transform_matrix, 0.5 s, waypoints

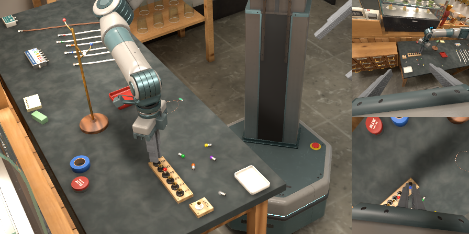R 687 -250 844, 0 0 -100, -100 10 0, 10. L 624 214 1206, 28 -68 -68, -77 -58 26, 128. Camera 1711 186 1898, -73 -26 -64, -27 96 -8
right matrix: -0.097 -0.995 0.005 0.687 -0.995 0.097 0.001 -0.250 -0.002 -0.004 -1.000 0.844; gripper: 0.010
left matrix: 0.571 -0.771 0.282 0.624 -0.452 -0.582 -0.676 0.214 0.685 0.259 -0.681 1.206; gripper: 0.128

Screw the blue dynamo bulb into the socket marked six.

right matrix: -0.971 -0.238 0.004 0.688 -0.238 0.971 0.008 -0.249 -0.006 0.007 -1.000 0.844; gripper: 0.007
left matrix: 0.571 -0.771 0.283 0.624 -0.452 -0.583 -0.676 0.215 0.685 0.258 -0.681 1.206
